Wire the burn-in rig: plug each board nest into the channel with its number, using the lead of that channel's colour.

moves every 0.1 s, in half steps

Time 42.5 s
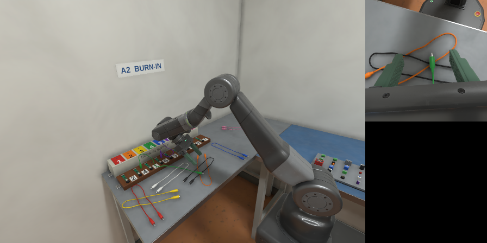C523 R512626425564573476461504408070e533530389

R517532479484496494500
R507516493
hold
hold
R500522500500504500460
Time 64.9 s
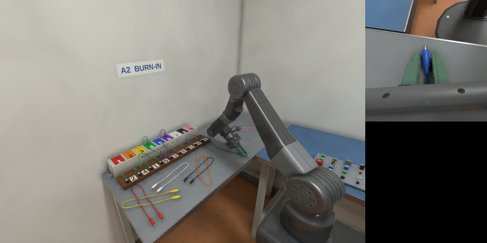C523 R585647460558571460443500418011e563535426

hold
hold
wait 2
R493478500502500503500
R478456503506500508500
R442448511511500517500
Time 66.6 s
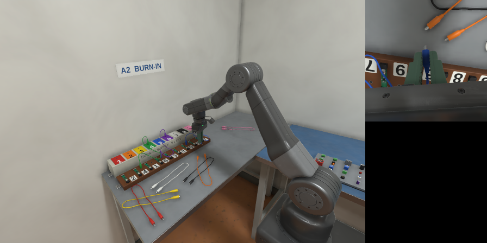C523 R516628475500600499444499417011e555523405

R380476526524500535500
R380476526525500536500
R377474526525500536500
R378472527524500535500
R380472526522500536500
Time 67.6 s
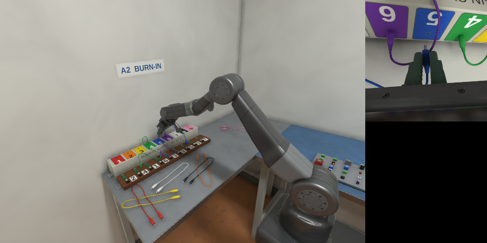C523 R452617489444574537445500417011e539531402

R465532509508500512500
R488524503
R497510499501500502500
R502500499
hold
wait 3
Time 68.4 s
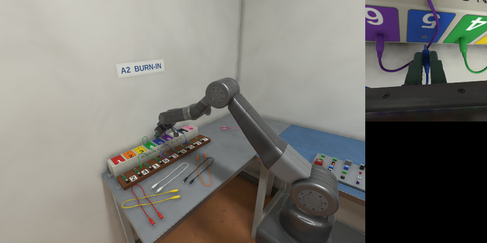C523 R449621490441571539445500417011e536535404

R504498499
hold
hold
hold
R502508499
R502516499
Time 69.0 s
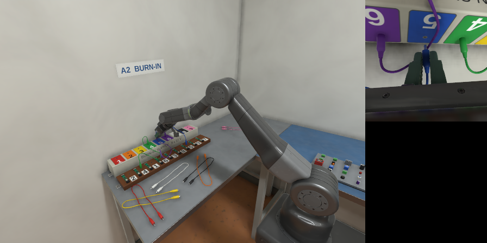C523 R449622490441571539445500417011e536535404

R500518500
R500514500
R502512499
R502512499
R502516499
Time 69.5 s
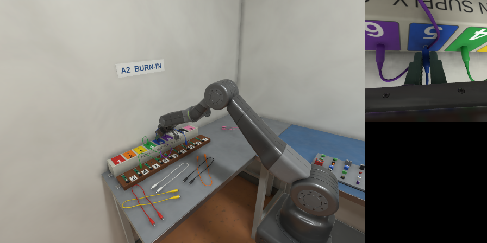C523 R449626490441571539445500417011e535537405

R502520499500500500500
R502524499
R502530499
hold
hold
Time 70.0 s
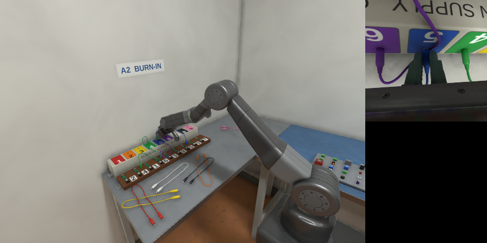C523 R449627490440569540445500417011e535538405

R502518499
R502510499
R502506499
R502502499
hold
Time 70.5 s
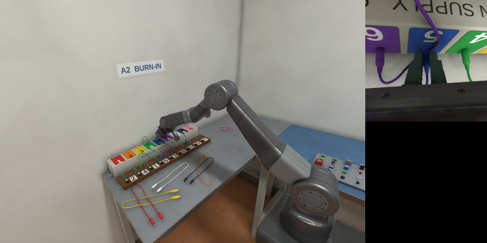C523 R449627490440570539445499417011e535538405

hold
R502484499
R502466499
R503440498
R503428498
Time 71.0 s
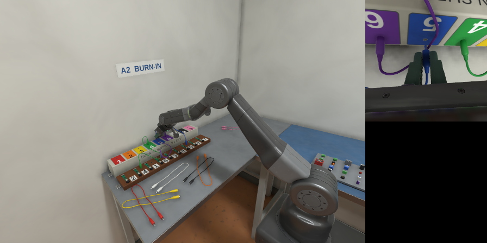C523 R449623490441571539445500417011e537535404

R502448499
R500464500
R502478499
hold
hold
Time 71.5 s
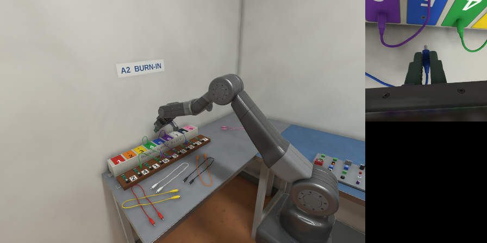C523 R449612490441571539445500417011e539532402

hold
R492512496502500499500
R485526493
R487536492502502499500
R498536497
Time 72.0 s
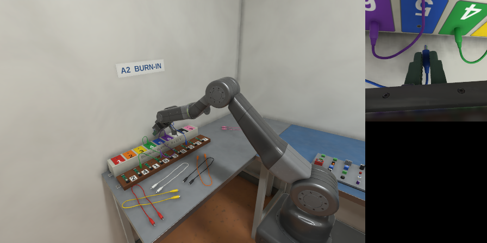C523 R447618489442571540444501417011e536534402

R511528502
R520516508
R516504506
hold
hold
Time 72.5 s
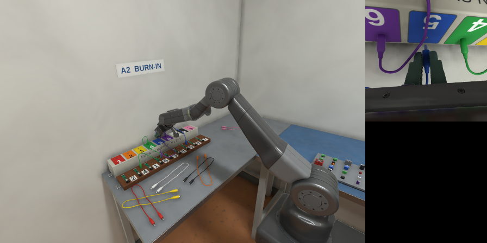C523 R449622490442571540444501417011e536535404

R502506499
R502514499502498499500
R502516499
R502514499
R502512499
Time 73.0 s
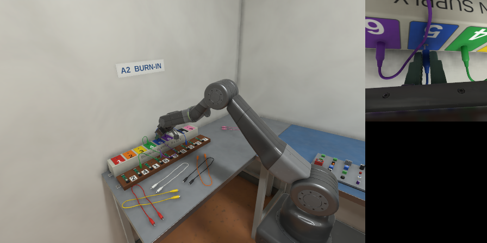C523 R449625490442571540445502417011e535537404

R502512499
R502516499
R502520499
R503524498
R502530499
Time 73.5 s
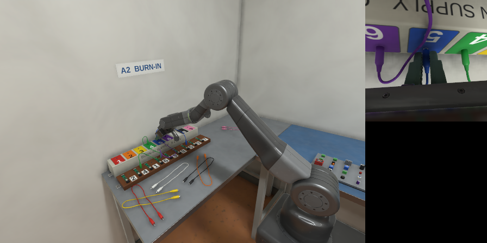C523 R449627490441570541445502417011e534538405

hold
hold
R503512498
R503504498
R503500498
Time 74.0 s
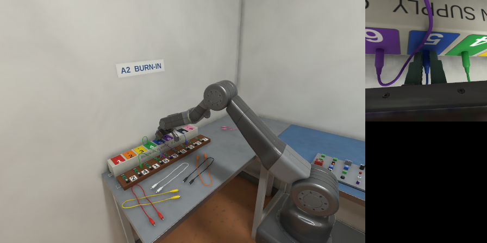C523 R449627490441570541445502417011e534538405

R503496498
hold
hold
R503496498500500500510
R503498498500500500517
hold
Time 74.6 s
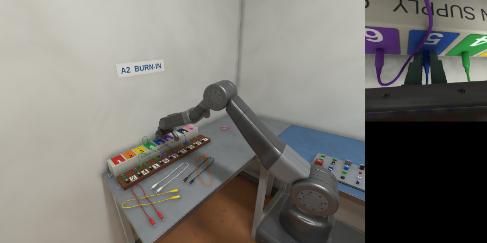C523 R449628490442571540445502417021e534538405

hold
hold
R504496499
R516478492
R532456483498502501500
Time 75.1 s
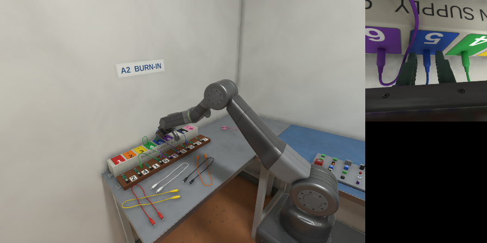C523 R450626489442571540445502417028e536536404

R559446484490510507500
R580450496480520514509
R588472520471528518500
R588496540464534522500
R584510549461536522500
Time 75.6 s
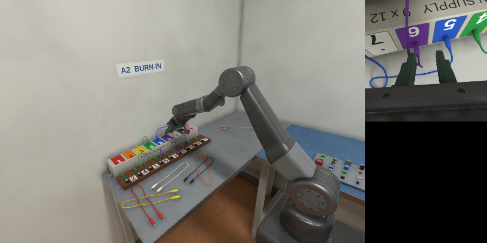C523 R468617490441571538432482429029e549525404

R582510548461538522500
R583508547460538523500
R583508547460538523500
R583508550460538520500
R582508548460538520500
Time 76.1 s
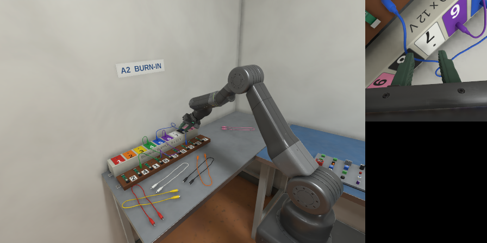C523 R493620505438572532421443475037e560526414

R583508547460538520500
R583508547459538518500
R582510546459538518500
R582508546459538518500
R580508547459538518500
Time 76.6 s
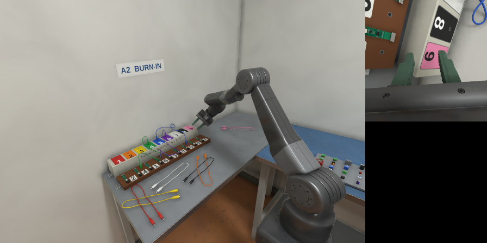C523 R516622519436572527434430528037e571531425

R582508548460536515500
R582510548460536515500
R582508546458538517500
R582508546457538515500
R582508546459538514500
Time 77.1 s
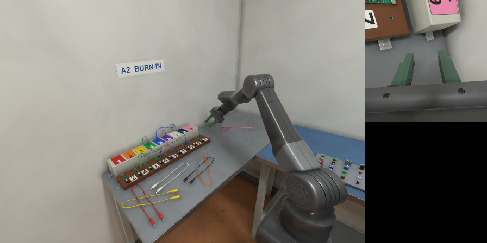C523 R538625532434572521462443573037e583540436

R580508547459538514500
R580508547459538514500
R580508547457538512500
R580508547457538512500
R579514545459538511500
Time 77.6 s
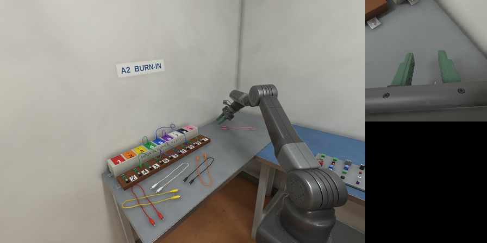C523 R561628546432571517499477597037e594554447

R574522541461534510500
R551532528471524508500
R527538515483514504500
R509522503
R504504499500502500500
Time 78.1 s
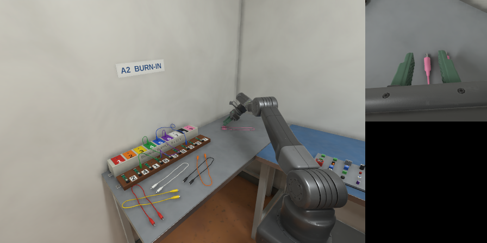C523 R573636553431571513519500598037e601570455

R501496497
hold
hold
hold
R498498497
R497496495
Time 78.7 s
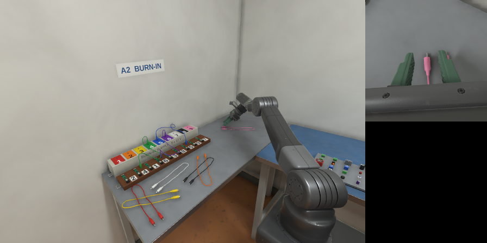C523 R573636553431571514519500598037e601570455

R498496497
hold
hold
hold
R501514497500500500485
R499530498
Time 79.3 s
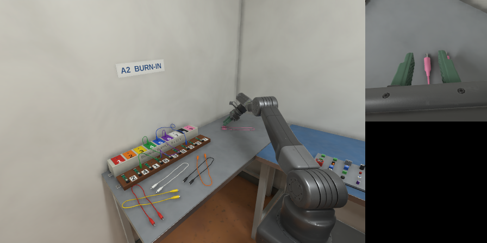C523 R573637553431571514519500598037e601570455

R499538498
R499536498
R501532497
R501524497
R501512497
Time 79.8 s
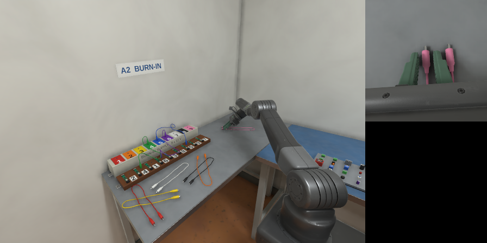C523 R573647553431571514519500598022e601575456

hold
hold
R499500498500500500478
hold
hold
hold
